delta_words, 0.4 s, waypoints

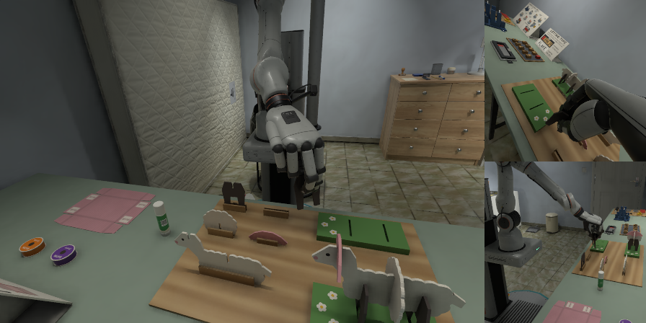R 136 320 518, 10 99 -12, 19 -14 -97, 0, tips 22 57 176, 34 76 178, 9 76 177, -14 60 80, -31 59 72. Base. Camera 442, -3 43 90, 100 7 0

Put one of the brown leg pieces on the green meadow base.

R right 63 down 1 near 28 tipnear 8 ccw 26 tipright 5t503525490i497488495m499488494r500500500l501500500 B500500500
